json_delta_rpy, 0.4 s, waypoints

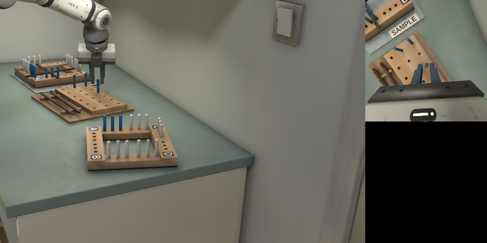R 704 394 868, 15 31 -94, 91 -42 0, 18. Base. Camera 107 -962 1303, 53 77 -36, 83 -55 5

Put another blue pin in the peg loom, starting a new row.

{"arm": {"position": {"x": -0.6, "y": -0.2, "z": -3.9}}}
